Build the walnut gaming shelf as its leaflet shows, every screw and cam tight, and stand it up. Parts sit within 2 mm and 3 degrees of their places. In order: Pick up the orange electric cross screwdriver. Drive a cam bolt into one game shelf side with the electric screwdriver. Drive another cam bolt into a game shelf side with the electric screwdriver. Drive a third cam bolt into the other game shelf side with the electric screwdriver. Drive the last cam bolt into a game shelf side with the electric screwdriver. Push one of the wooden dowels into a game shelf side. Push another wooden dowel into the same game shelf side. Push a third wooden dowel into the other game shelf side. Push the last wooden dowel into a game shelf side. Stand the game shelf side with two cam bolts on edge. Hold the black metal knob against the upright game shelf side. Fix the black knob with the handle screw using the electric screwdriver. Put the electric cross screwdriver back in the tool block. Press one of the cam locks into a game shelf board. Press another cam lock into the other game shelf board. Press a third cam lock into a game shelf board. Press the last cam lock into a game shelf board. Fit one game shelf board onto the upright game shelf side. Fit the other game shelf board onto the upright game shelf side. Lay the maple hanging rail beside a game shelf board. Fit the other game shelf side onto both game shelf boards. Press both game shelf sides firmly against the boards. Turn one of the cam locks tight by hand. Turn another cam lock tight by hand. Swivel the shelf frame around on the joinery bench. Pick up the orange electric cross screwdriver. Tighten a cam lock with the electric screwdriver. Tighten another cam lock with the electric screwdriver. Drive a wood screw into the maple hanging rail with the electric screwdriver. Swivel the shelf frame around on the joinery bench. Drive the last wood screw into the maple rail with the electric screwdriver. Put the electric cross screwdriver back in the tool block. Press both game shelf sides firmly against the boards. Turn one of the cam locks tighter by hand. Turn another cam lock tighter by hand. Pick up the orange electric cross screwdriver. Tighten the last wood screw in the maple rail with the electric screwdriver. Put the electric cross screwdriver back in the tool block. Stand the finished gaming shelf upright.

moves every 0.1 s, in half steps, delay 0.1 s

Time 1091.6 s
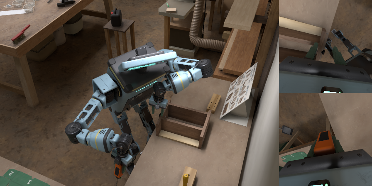C542 R455843468477596483583510446042e396796503 L515833568496600499408497539050e589761593

R486594515485442533500
R489586520485440533500 L500500500500500498500
R492576523486440532500e499522504
R493568527486440530500e499520504
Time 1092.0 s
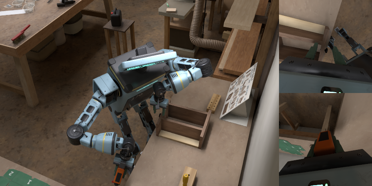C542 R452863471467586461595529485042e395802504 L517833568500600500409500541050e588759594

R498560533486440530500e499522504
R501552537485438529500
R504544540483438529500
R507540547483440529500
